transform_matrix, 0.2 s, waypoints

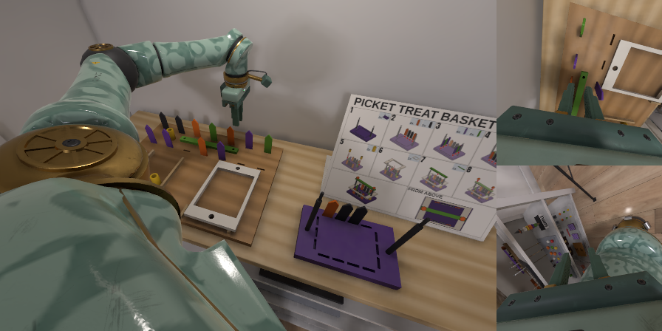R 147 -298 538, 54 37 -76, -69 -32 -65, 34. L 431 555 967, -1 0 -100, -82 -57 1, 20. Base. Head 54 47. Camera 115 65 1370, 40 55 -73, 81 -59 0
right matrix: 0.483 -0.693 0.536 0.147 -0.871 -0.319 0.372 -0.298 -0.087 -0.646 -0.758 0.538; gripper: 0.034
left matrix: 0.575 -0.818 -0.013 0.431 -0.818 -0.575 -0.002 0.555 -0.006 0.012 -1.000 0.967; gripper: 0.020
base: 0.000 0.000 0.000
head: 0.938 0.816

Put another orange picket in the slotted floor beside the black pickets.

left matrix: 0.574 -0.819 -0.013 0.427 -0.819 -0.574 -0.002 0.588 -0.006 0.012 -1.000 0.955
